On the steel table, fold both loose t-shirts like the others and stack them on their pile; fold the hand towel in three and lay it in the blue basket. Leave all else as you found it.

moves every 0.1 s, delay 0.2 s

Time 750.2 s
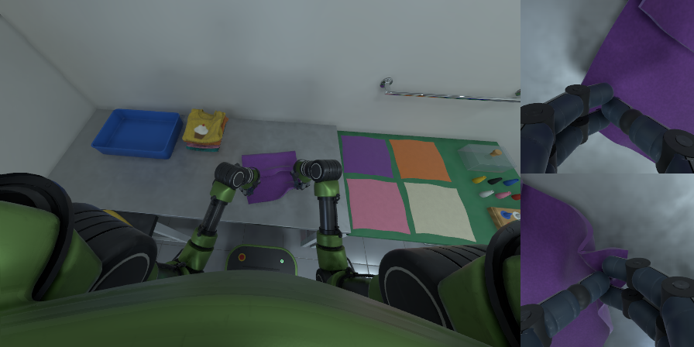C561 R538683333500600500556500417000t500493643i512505647m488500644e550657238 L486686328500600500581500559000t500505645i512496647m488497647e436657244 E505562

Li500501499
Lt500497500i500502499m500502500
Li500501500
R500499500500498500500 L500499498500499500500t500503500i500496500m500496500
R500499500500495500500 L500498496500497500500t500513500i500487500m500487500
R500500499500491500500 L500496492500494500500t500517500i500485500m500482500
R500500499500488500500 L500494490500491500500t500516500i500485500m500484500
R500500499500487500500 L500494488500490500500t500509500m500491500
R499499499500487500500 L500493489501490500500
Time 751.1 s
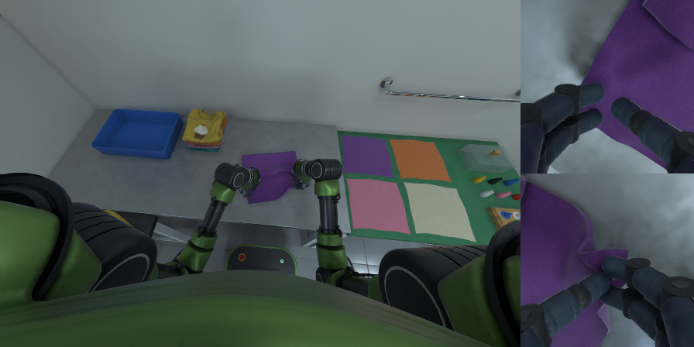C561 R538683333500600500561500421000t500493643i512505647m488500644e550657239 L486685327500600500578500562017t500518645i512484646m488483646e435656242 E505562

R499499499500489500500 L500495491501492500500
R500499499500491500500 L500496493500494500500
L500498495
hold
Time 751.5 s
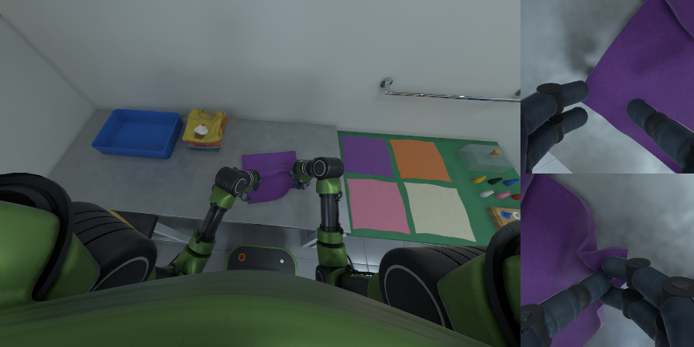C561 R538683333500600500571500430000t500493643i512505647m488500644e550657240 L486683324500600500572500570029t500524645i512478646m488478646e433656240 E505562

hold
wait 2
R499500500 L499499499
R497500500 L498499500 B500498500
R496499500 L496499500 B500496500
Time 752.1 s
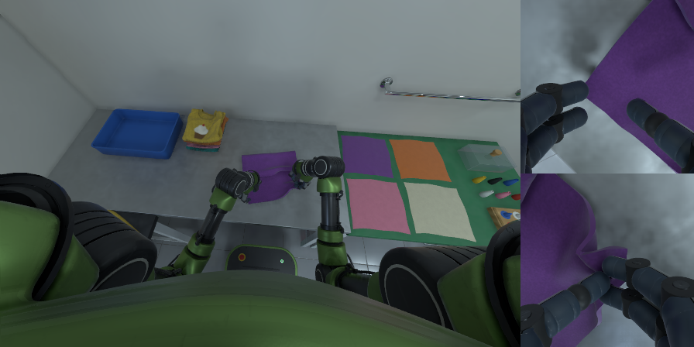C561 R538683333500600500574500433000t500493643i512505647m488500644e550657241 L486683323500600500570500572029t500524645i512477646m488477646e433656240 E505562

R495499500 L495500500 B500495500
R494499500 L494500500 B499495500
R492500500 L492500501 B499493500
R490500500 L490499501 B499492500
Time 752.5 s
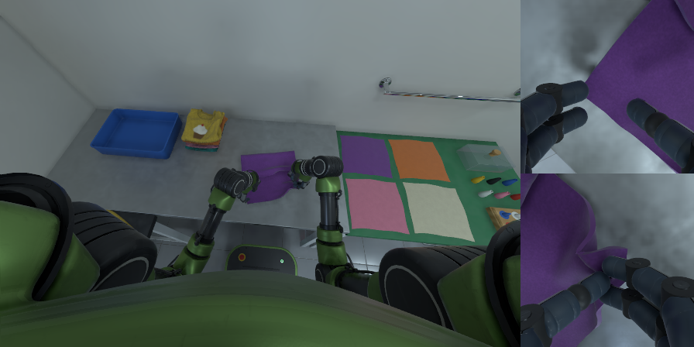C561 R536683334500600500574500433000t500493643i512505647m488500644e550657241 L484683323500600500570500572029t500524645i512477646m488477646e433656239 E505562

R490500501 L489499501 B500491500
R489500502 L488499501 B499490500
R487499502 L487500502 B499489500
R485499501 L486500501 B499488500
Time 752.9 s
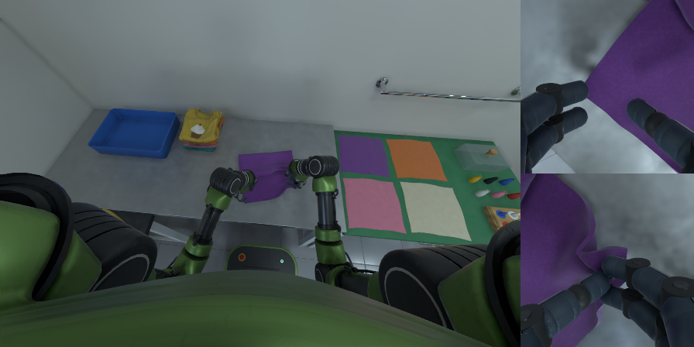C561 R533683334500600500574500433000t500493643i512505647m488500644e550657242 L481683324500600500570500572029t500524645i512477646m488477646e433656239 E505562

R484499501 L485499501 B499487500
R483500502 L483499502 B499486500
R483499503 L482499503 B499486500
R482499503 L481500503 B499485500
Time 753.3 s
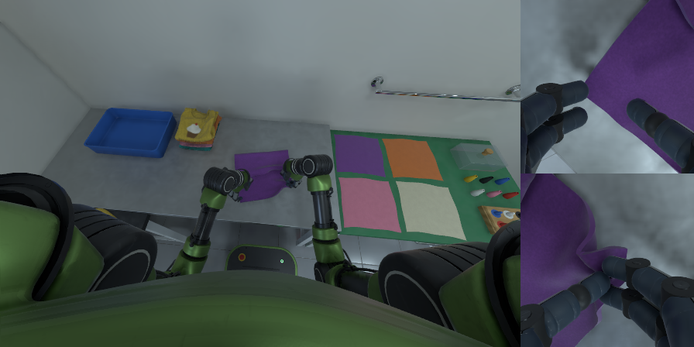C561 R527683335500600500574500433000t500493643i512505647m488500644e550657244 L475683325500600500570500572029t500524645i512477646m488477646e434655236 E505562

R481499503 L481500503 B498485500
R480499502 L481500502 B498484500
R479499502 L480499502 B499483500
R479499502 L479499502 B499483500
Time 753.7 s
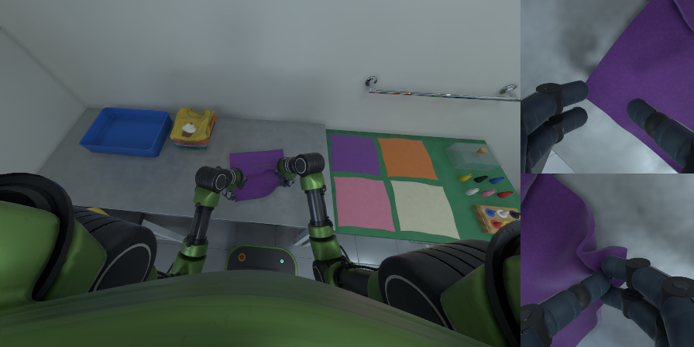C561 R522683337500600500574500433000t500493643i512505647m488500644e549657245 L470683326500600500570500572029t500524645i512477646m488477646e434655235 E505562

R480500503 L479500503 B499483500
R479500503 L479500503 B498483500
R479500503 L479500503 B498483500
R479499502 L479499502 B499483500
